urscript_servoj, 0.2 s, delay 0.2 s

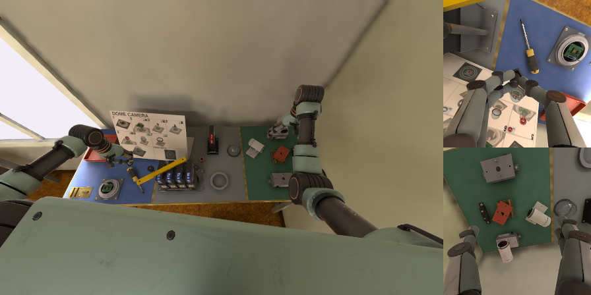R joints 33 0 81 0 -115 -90, 573 -238 261, 0 0 -100, 0 100 0, 126, tips 0 -75 146, 12 74 147, -12 74 147. L joints -18 66 99 63 -73 -57, 380 511 185, 6 -1 -100, -42 91 -3, 5, tips 0 10 145, 12 -12 146, -12 -12 146. Torso joints 945. Base. Camera 122 10 839, 51 6 -86, 12 -99 0
servoj([0.5833, 0.0051, 1.4212, 0.0052, -2.0044, -1.5712]) # right
rq_move(0) # right
set_thumb([0.000, -0.075, 0.146]) # right
set_index([0.012, 0.074, 0.147]) # right
set_middle([-0.012, 0.074, 0.147]) # right
servoj([-0.3066, 1.1472, 1.7285, 1.1038, -1.2670, -0.9894]) # left
rq_move(245) # left
set_thumb([0.000, 0.010, 0.145]) # left
set_index([0.012, -0.012, 0.146]) # left
set_middle([-0.012, -0.012, 0.146]) # left
set_torso([0.945])
set_base([0.000, 0.000, 0.0000])

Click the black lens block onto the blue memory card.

servoj([-0.4450, 1.2286, 1.4242, 1.4013, -1.0351, -1.7390]) # left
rq_move(255) # left
set_thumb([0.000, 0.000, 0.141]) # left
set_index([0.012, -0.004, 0.143]) # left
set_middle([-0.012, -0.003, 0.143]) # left
set_base([0.000, 0.000, 0.0002])
